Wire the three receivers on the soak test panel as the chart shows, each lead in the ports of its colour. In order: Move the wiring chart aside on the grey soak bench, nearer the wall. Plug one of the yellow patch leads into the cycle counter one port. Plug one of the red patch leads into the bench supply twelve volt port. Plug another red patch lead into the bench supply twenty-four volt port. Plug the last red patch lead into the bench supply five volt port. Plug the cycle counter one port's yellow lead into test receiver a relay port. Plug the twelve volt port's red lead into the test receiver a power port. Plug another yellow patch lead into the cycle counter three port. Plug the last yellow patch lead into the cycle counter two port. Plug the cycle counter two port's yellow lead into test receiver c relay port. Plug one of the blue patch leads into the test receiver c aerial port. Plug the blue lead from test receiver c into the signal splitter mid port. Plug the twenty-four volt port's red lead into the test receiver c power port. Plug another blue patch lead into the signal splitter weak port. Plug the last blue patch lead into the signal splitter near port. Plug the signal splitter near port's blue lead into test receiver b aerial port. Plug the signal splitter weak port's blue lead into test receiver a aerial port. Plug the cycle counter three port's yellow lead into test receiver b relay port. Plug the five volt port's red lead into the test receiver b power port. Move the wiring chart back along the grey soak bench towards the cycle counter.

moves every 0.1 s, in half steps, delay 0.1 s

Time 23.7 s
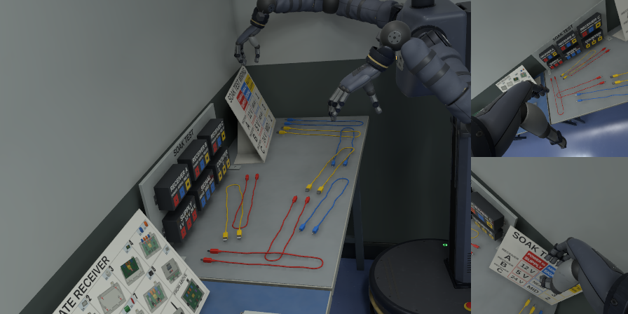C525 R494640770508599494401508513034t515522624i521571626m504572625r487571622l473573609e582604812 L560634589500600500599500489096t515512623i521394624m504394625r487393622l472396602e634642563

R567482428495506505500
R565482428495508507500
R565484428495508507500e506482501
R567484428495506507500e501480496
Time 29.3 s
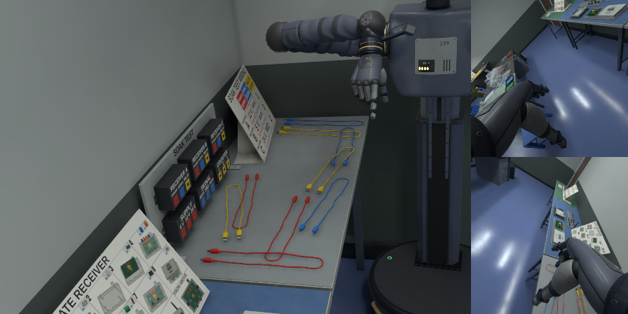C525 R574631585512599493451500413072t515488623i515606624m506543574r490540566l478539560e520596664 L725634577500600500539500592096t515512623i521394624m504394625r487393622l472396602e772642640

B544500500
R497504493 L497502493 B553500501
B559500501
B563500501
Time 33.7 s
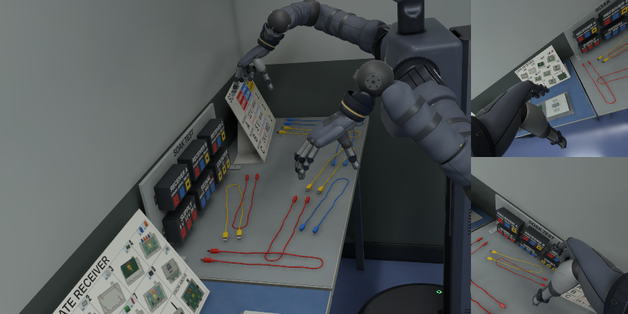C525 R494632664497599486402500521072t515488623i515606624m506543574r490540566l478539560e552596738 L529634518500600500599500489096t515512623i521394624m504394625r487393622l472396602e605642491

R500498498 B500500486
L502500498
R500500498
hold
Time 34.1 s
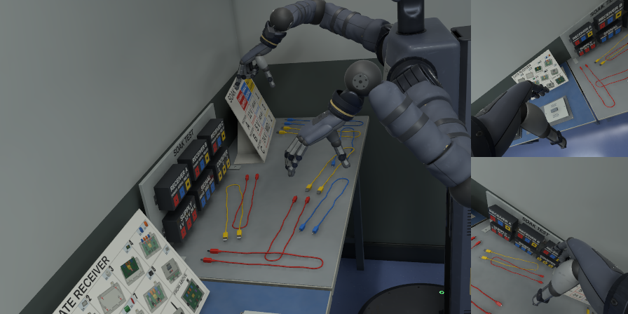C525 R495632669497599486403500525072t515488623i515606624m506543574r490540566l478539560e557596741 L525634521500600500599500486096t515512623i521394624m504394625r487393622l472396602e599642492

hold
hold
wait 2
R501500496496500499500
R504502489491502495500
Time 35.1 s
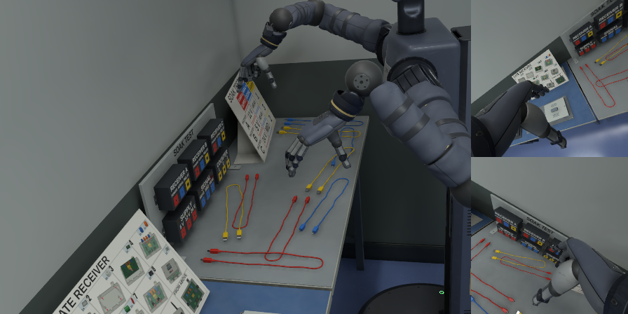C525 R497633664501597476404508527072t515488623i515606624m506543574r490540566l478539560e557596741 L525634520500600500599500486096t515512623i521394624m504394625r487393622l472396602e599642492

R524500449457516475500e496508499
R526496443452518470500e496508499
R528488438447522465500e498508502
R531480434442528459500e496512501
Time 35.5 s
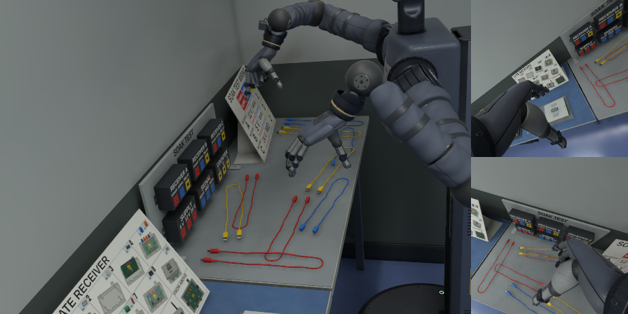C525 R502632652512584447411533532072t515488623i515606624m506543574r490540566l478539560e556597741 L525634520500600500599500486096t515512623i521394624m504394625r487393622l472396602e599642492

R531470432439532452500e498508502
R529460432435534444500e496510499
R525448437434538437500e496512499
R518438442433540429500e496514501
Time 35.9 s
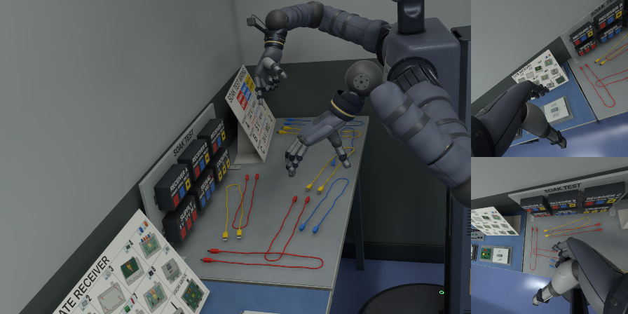C525 R509625636518546413437573526072t515488623i515606624m506543574r490540566l478539560e555599741 L525634520500600500599500486096t515512623i521394624m504394625r487393622l472396602e599642492

R511430449433542418500e496514501
R503424457433544410500e496516501
R490420467434542402500e496516501
R478420478435540396500e496516501
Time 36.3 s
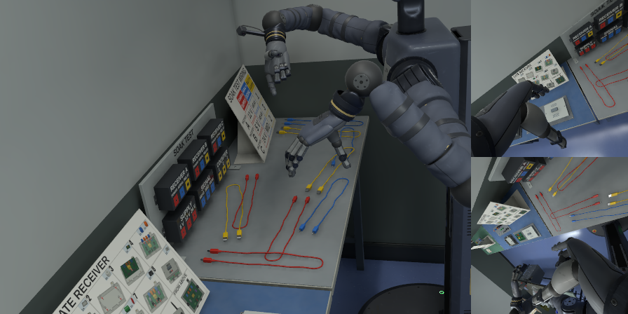C525 R511608624498493400494600493072t515488623i515606624m506543574r490540566l478539560e555601741 L525634520500600500599500486096t515512623i521394624m504394625r487393622l472396602e599642492

R468422489436538389500e496518501
R458426501435536386500e496516499
R449432511434532382500e496520501
R442444518434528380500e496520501
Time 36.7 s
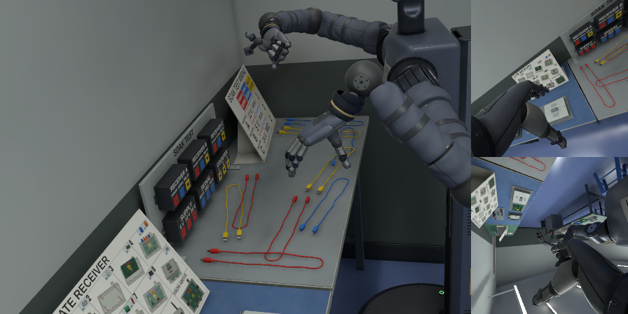C525 R502591622452469418555562444072t515488623i515606624m506543574r490540566l478539560e554604740 L525634520500600500599500486096t515512623i521394624m504394625r487393622l472396602e599642492

R434456528432526382500e496522501
R427466537433526386500
R423480548433526388500
R423496556435528394500
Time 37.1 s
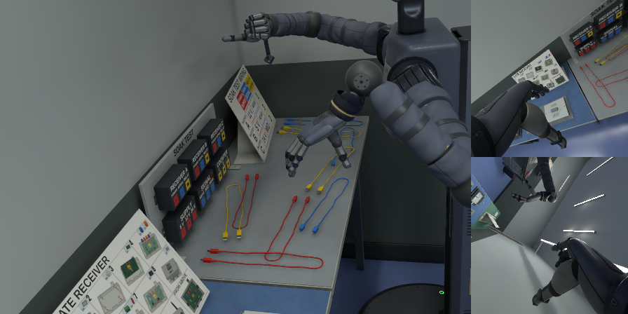C525 R487581628419494442558473423072t515488623i515606624m506543574r490540566l478539560e553607740 L525634520500600500599500486096t515512623i521394624m504394625r487393622l472396602e599642492

R428514562437532397500
R438534562444532400500e501530504
R451550557448528403500e501534504
R466562551453526407500e500530502
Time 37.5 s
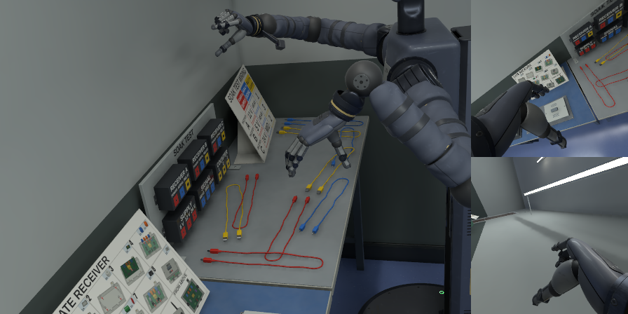C525 R472586641419536453496418444072t515488623i515606624m506543574r490540566l478539560e553612741 L525634520500600500599500486096t515512623i521394624m504394625r487393622l472396602e599642492

R479568544458524412500e503526504
R494572536463520417500e503522504
R509570527468516422500e505516505
R520566521475514427500e502512502
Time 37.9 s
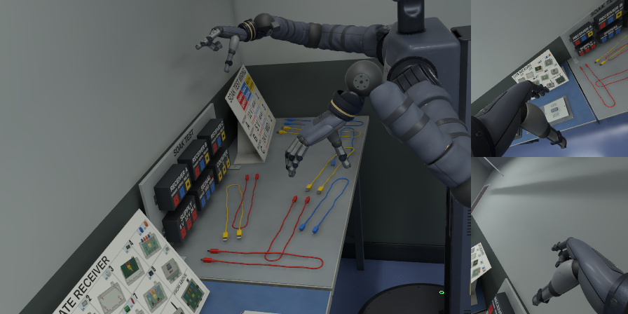C525 R468601650446566448435428476072t515488623i515606624m506543574r490540566l478539560e553618742 L525634520500600500599500486096t515512623i521394624m504394625r487393622l472396602e599642492

R525558516478512435500e502512502
R530552511481510440500e502510502
R532544509487508448500e500512500
R532534507490506455500e500508500
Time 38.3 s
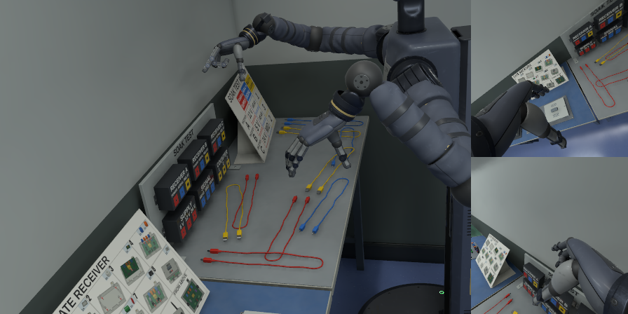C525 R475615653477575439406466493072t515488623i515606624m506543574r490540566l478539560e554621742 L525634520500600500599500486096t515512623i521394624m504394625r487393622l472396602e599642492

R529528505491504463500e502508502
R525520504495502470500e500504500
R519516503496502478500
R513508502498500486500
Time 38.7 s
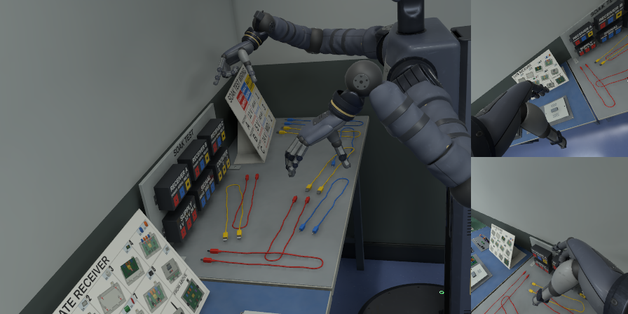C525 R482621654496575434400493498072t515488623i515606624m506543574r490540566l478539560e555623743 L525634520500600500599500486096t515512623i521394624m504394625r487393622l472396602e599642492

R506504501499500492500
hold
hold
hold
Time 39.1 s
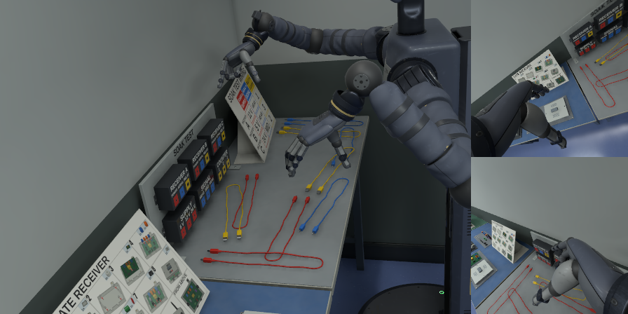C525 R484622654501574433400500499072t515488623i515606624m506543574r490540566l478539560e555623743 L525634520500600500599500486096t515512623i521394624m504394625r487393622l472396602e599642491

R494520491t500513502i500492502
R487546482t500517502i500489502
R481572473i500488501
R476586466t500510500i500489500
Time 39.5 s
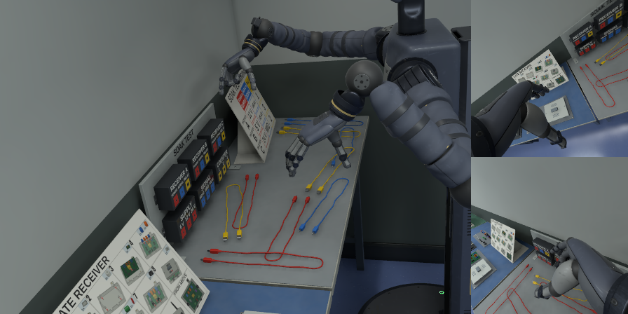C525 R482629652501574433400500498053t515501625i515596626m506543574r490540566l478539560e554625742 L526634520500600500599500486096t515512623i521394624m504394625r487393622l472396602e599642491

R473594464t500509500i500490500
R473594464t500511500i500489500
R475596464t500510500i500489500
R475596462t500509500i500489500
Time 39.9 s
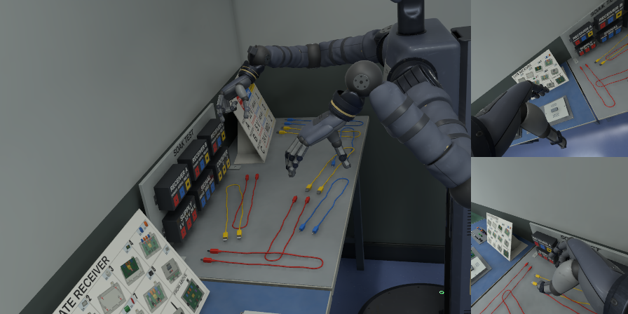C525 R476649644502574433400500498035t515513625i515582626m506543574r490540566l478539560e551635737 L525634520500600500599500486096t515512623i521394624m504394625r487393622l472396602e599642491

R475594464t500508500i500488500e488540468
R475594464t500509500i500494500e490538467
R475594464t500504500i500494500
R475596464t500501499i500498499
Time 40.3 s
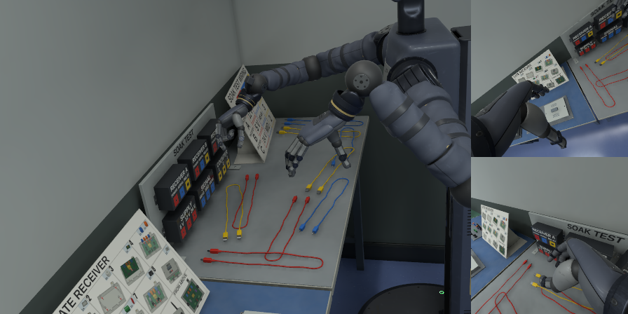C525 R471666637502574433400500498020t515522625i515571626m506543574r490540566l478539560e548644730 L525634520500600500599500486096t515512623i521394624m504394625r487393622l472396602e599642492

R475594464500500502500t501506498i501491498r500500499l501500499
R473594464t500501500i500499500r499500500
R473594464t501507499i501493499m500500499r500500499
R475594464t501514497i502488497m500500497r500500497l500500497e490532445
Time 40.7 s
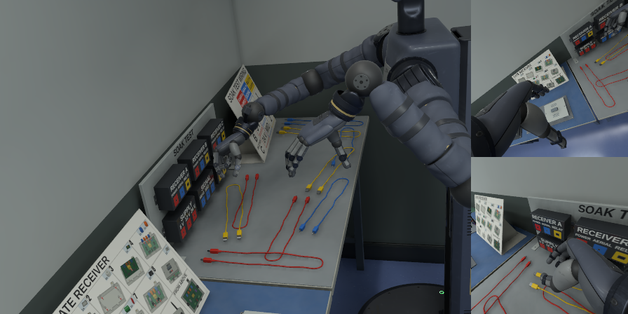C525 R465689628502574433400500498013t515527624i516566625m506543574r490540566l479539559e546654720 L525634520500600500599500486096t515512623i521394624m504394625r487393622l472396602e599642492

R474594466t499499500i499502500m500500501r500500501l500500501
R474592470t499494501l500500501
R476584480i498509502r500500502
R478572488
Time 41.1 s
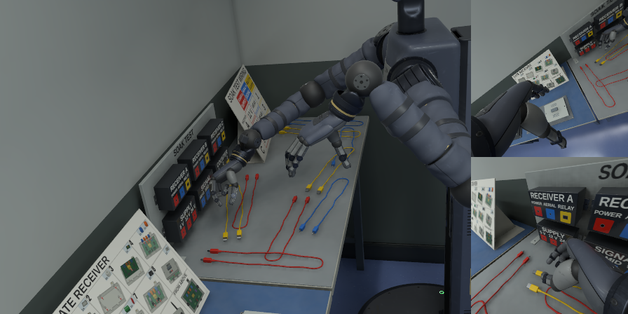C525 R460709621502574433400500498011t515528624i515566625m507543574r490540566l479539560e544660707 L525634520500600500599500486096t515512623i521394624m504394625r487393622l472396602e599642492

R481554497
R486538502
R493520505
R496506503
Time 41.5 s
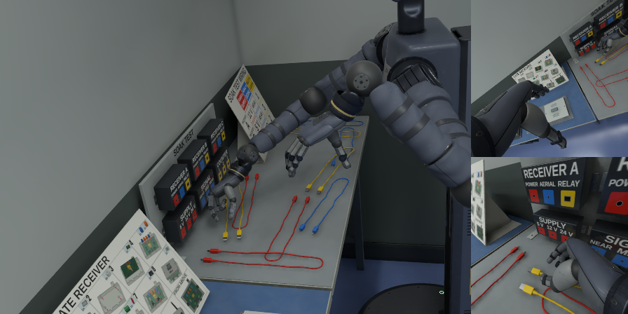C525 R456720620501574433400500498014t515526624i515567625m507543575r490540566l479539560e543663698 L525634520500600500599500486096t515512623i521394624m504394625r487393622l472396602e599642492

hold
hold
R502502486500502500500
R501506471
R503522461500504500500
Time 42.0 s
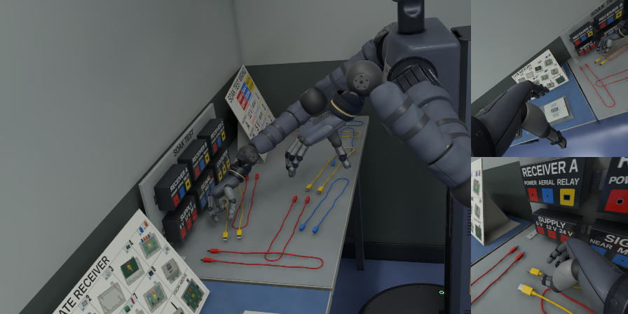C525 R456720619501574433400500499014t515526624i515567625m507543575r490540566l479539560e543664697 L525634520500600500599500486096t515512623i521394624m504394625r487393622l472396602e599642492

R502534463
R502536475
R499530492502502500500
R500522500e498500486
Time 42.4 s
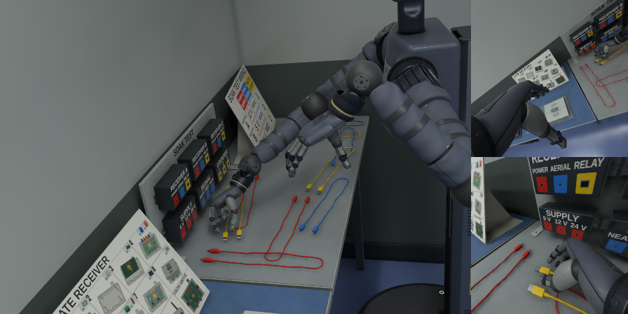C525 R457726612500574433400500500014t515526624i515567625m507543575r490540566l479539560e543666688 L525634520500600500599500486096t515512623i521394624m504394625r487393622l472396602e599642492

R500512502
hold
R500506500
R500506500500500500500
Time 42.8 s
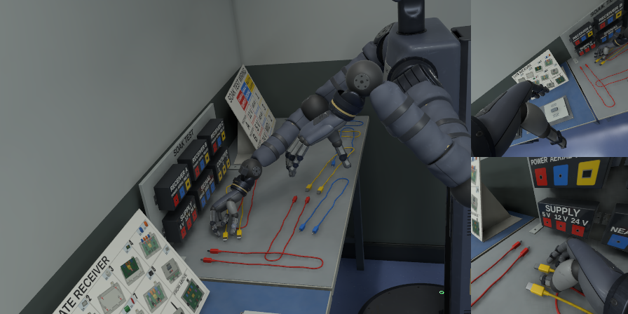C525 R457729612499575433400500501014t516526624i515567625m507543575r490540566l479539560e543666686 L526634520500600500599500486096t515512623i521394624m504394625r487393622l472396602e599642492

Rt498501500
hold
Rt498504500i500497500
Rt499505500i500496500
hold
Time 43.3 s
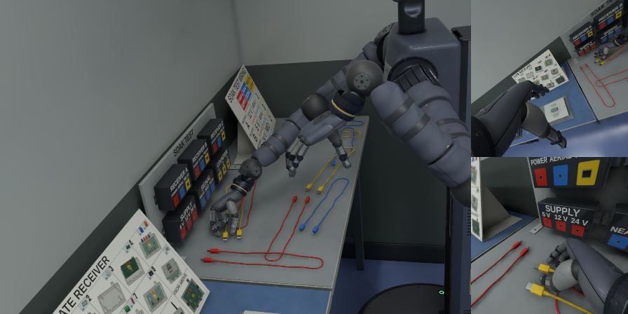C525 R456729612499574433400500501014t516526624i515566625m507543575r490540566l479539560e543666686 L526634520500600500599500486096t515512623i521394624m504394625r487393622l472396602e599642492

Rt498506500i500495500
Rt498505500
Rt498506500i500495500
Rt498507499i500494500
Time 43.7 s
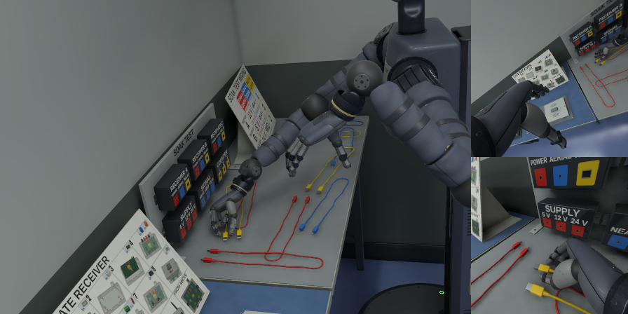C525 R456729612499574433400499501008t517530625i515562626m507543575r490540566l479539560e543666686 L526634520500600500599500486096t515512623i521394624m504394625r487393622l472396602e599642492

Rt498507499i501494500
Rt498504499i500497499
Rt500512496i502489496m500500498r500500499l500500499
Rt500521492i503481492m500500497r500500497l500500497
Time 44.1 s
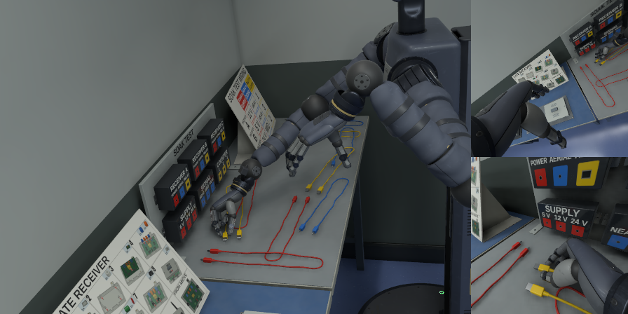C525 R456729612499574433400499501004t517532625i516559626m507543575r490540566l479539560e543666686 L526634520500600500599500486096t515512623i521394624m504394625r487393622l472396602e599642492

Rt501527489i504476489m500500497l501500497
Rt501525490m500500497r500500497
Rt501525490i504476489m500500497r500500497l501501498
Rm500500497l501500498
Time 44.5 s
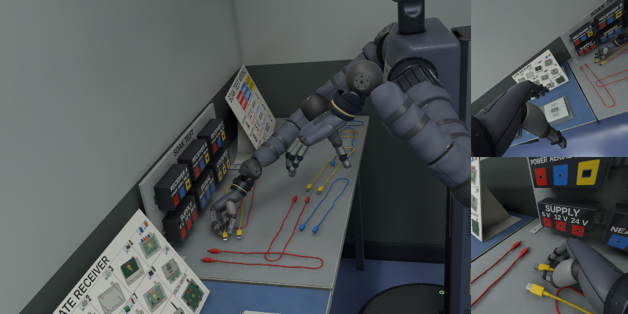C525 R456729612499574433400499501001t517535624i519558626m507543571r490540563l479539557e543666686 L526634520500600500599500486096t515512623i521394624m504394625r487393622l472396602e599642492

Rm500500497r500500497l500500498
Rm500500497r500500497l500500498
R502502500
R506488499t502524491m500500497r500501498l500501498
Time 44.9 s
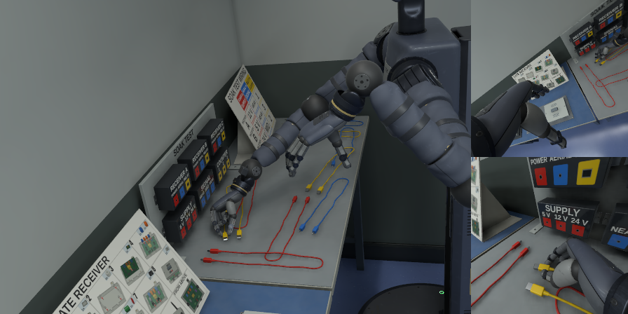C525 R456729612499574433400500501001t517535624i518558626m507544567r490540560l479540554e543666686 L526634520500600500599500486096t515512623i521394624m504394625r487393622l472396602e599642492

R513470496
R517456495500508500500t503521492i502479491m500500497r500501498l500501498
R519450495500516500500t502514496i500486495m500501498r500501498
R519448495500522500500t502512496i498487495l500501499
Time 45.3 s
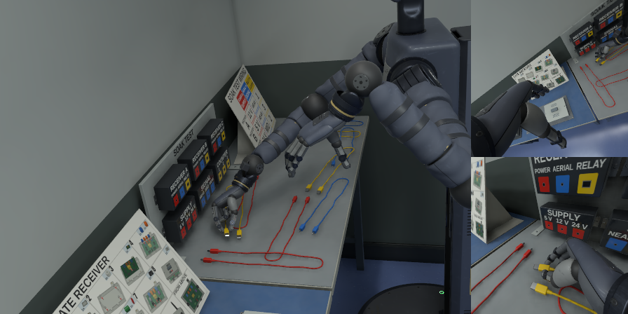C525 R459724611498575434400500503001t516535624i519558626m507544564r490541557l478541552e544667691 L525634520500600500599500486096t515512623i521394624m504394625r487393622l472396602e599642492

R521444494500528500500t504514496i498485494m500501499r499502499
R521442494500534500500t504518494i502483493e529532501
R522442500498536500500t503520493i504481493
R524444508498536502500t502523491i504479491
